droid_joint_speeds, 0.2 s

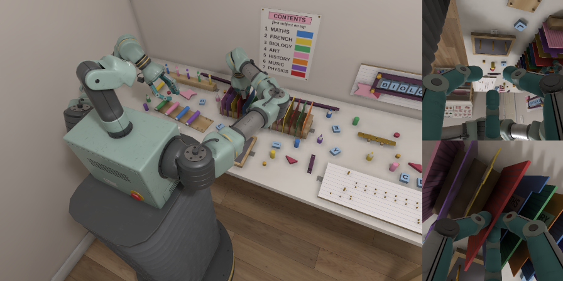R joints 82 19 -83 76 -142 103 -66, 633 -95 123, 24 0 -97, 0 -100 0, 1, tips 0 -10 147, 6 5 146, -7 5 146. L joints 67 45 -40 131 -115 109 83, 381 109 271, 6 -57 -82, 82 50 -29, 29, tips 0 23 147, 19 -11 147, -20 -11 147. Torso joints 366. Base. Camera -271 -497 996, 52 37 -77, 46 -88 -10

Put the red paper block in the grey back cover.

[0.41, 0.07, -0.02, 0.20, 0.19, 0.34, -0.04, 1.00, 0.000, 0.000, 0.000, 0.000, 0.000, 0.000, 0.000, 0.000, 0.000, 0.00, 0.00, 0.00, 0.00, 0.00, 0.00, 0.00, 0.79, 0.000, 0.000, 0.000, 0.000, 0.000, 0.000, 0.000, 0.000, 0.000, 0.000, 0.000, 0.000, 0.00]
